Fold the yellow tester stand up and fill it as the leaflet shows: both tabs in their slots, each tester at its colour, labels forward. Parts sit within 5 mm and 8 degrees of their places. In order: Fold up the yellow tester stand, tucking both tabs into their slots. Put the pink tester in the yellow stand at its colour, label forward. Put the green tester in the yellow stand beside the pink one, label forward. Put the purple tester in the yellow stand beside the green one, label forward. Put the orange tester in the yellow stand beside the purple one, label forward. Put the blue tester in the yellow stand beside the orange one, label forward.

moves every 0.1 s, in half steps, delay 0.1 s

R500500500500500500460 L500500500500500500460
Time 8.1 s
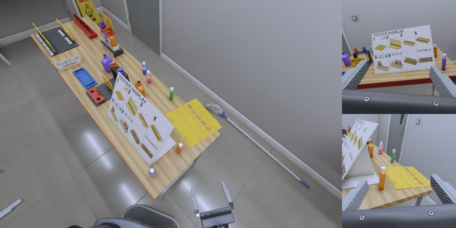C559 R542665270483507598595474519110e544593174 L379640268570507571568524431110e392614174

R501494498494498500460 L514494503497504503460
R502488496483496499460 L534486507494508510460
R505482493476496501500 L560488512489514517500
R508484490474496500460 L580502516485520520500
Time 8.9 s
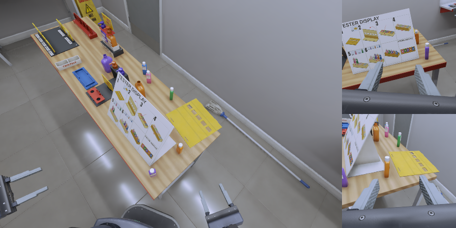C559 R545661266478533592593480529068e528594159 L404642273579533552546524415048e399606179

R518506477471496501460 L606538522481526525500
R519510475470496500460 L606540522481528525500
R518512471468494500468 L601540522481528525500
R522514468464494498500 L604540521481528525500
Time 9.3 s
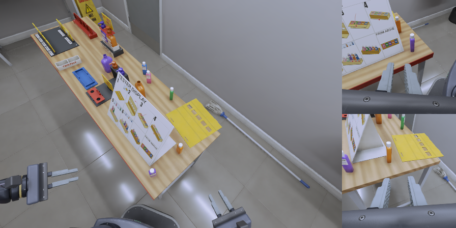C559 R549663261475553581592487537022e521594159 L428652278578556527521517404017e400601188

R524514467463496500500 L602538520482528523500
R523512466463496500500 L600536519482528523500
R522508468464496498500 L596536520481526520500
R521506470468496498500 L586532518484524517500
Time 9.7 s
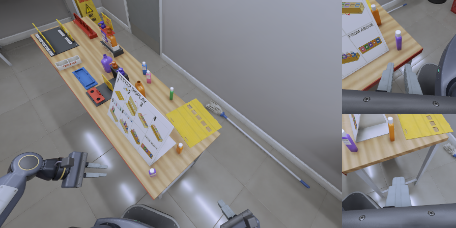C559 R554665254474573564591496542000e521593163 L449660283571570504500505400017e397596206

R516504476477498497500 L562524512488518513500
R507502488489500500500 L530508506
hold
hold
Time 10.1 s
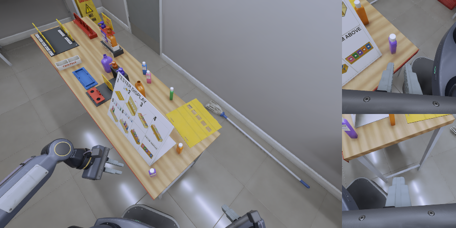C559 R556666251474579556591500542000e521592164 L457663284567574494491500400017e397594217

hold
L498500499500500500500
hold
L500500500 B500497503
B501493507
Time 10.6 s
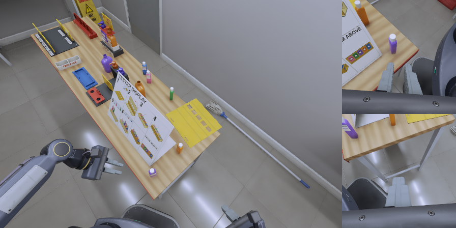C559 R556666251474579556591500543000e522592164 L457663284567574494492500400017e397594216

B501487513
B501482517
L501498498 B502476523
B503472527
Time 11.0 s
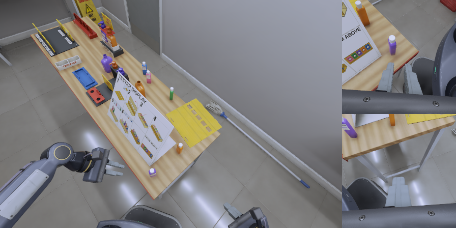C559 R559666253472579555589500546000e527592165 L459663282567574497496500400017e401594213

B503467533
B503462537
B504457542
B505454545
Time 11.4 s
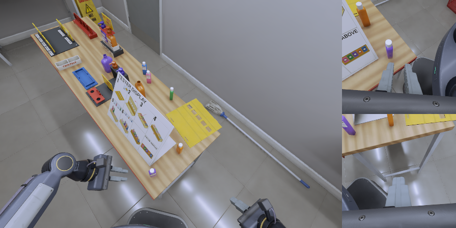C559 R568666259466579551583500556000e547592168 L465663277567574505507500400017e416594201

B506450549
B506447552
B506443556
B507439560
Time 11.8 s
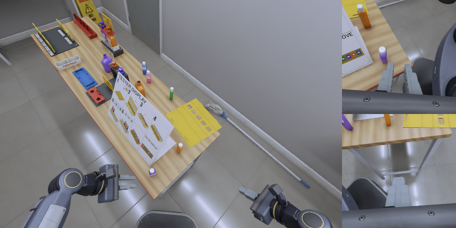C559 R578666269458579545574500568000e571592176 L473663271565574515522500402017e437594188

B508436563
B508433566
B508431568
B509429570
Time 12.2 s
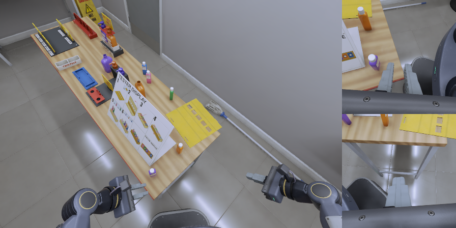C559 R589666283450579536559500581000e600592190 L486663265561574527540500408017e466594177

B510427572
B510425574
B509425573
B510422576
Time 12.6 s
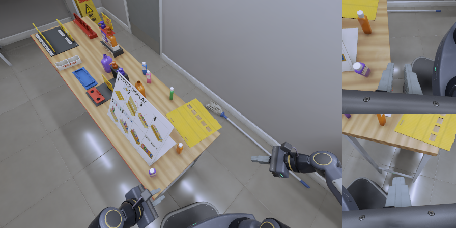C559 R597666298445579527543500590000e621592206 L499663262555574538556500417017e491594172

B510422576
B511423576
B511423577
B510423576
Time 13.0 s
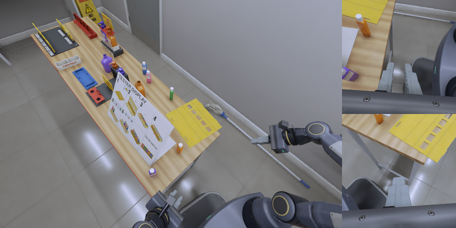C559 R602666321440579512519500598000e652592242 L517663261544574550575500434017e536594173

B509426573
B509426573
B510427573
B509429569
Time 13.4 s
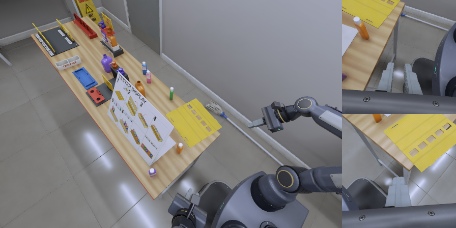C559 R603666339438579500501500600000e664592266 L530663264534574558586500449017e561594179

B509430568
B508434565
B508438562
B507441558
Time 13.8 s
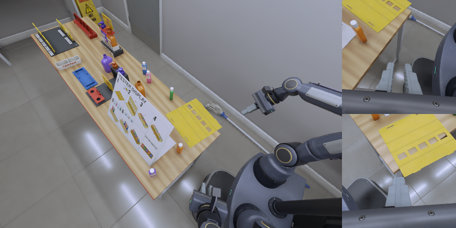C559 R599666359440579487479500598000e675592305 L544663270521574564595500469017e596594196

B506444555
B505448551
B505451548
B505454544
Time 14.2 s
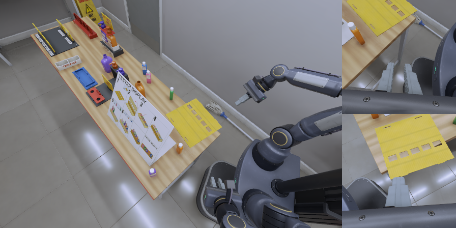C559 R595666370442579479466500594000e678592325 L552663275512574566598500482017e612594207

B504459540
B503464536
B503469531
B503474525
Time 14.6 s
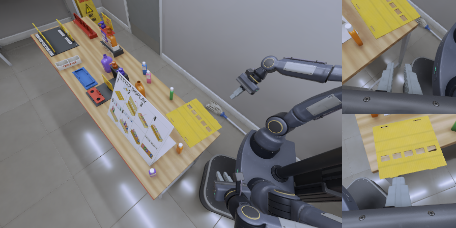C559 R589666381445579472455500589000e677592349 L559663281504574567600500495017e628594223

B502479520
B501485515
B500489511
B500494506
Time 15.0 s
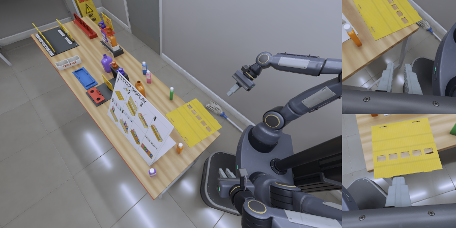C559 R587666385446579470451500587000e676592356 L561663283501574567600500499017e633594228

hold
hold
hold
hold
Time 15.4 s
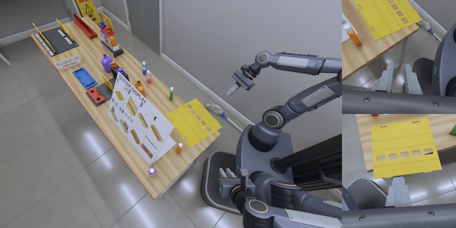C559 R587666385447579469450500587000e676592357 L561663283500574567600500500017e634594229

hold
B500497502
B500490509
B501481518
B501471528
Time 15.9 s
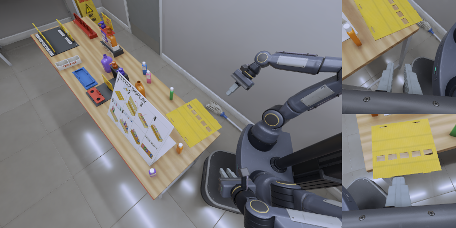C559 R586665386447579468448500586000e675592362 L563663284499574567600500502017e636594232

B502461536
B503453544
B504445551
B504439557
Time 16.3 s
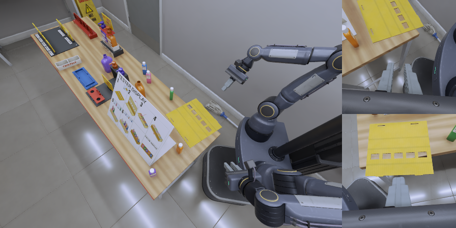C559 R580666395451579463440500580000e673592376 L568663291492574567599500512017e645594244

B504435561
B505431565
B506430565
B506428567
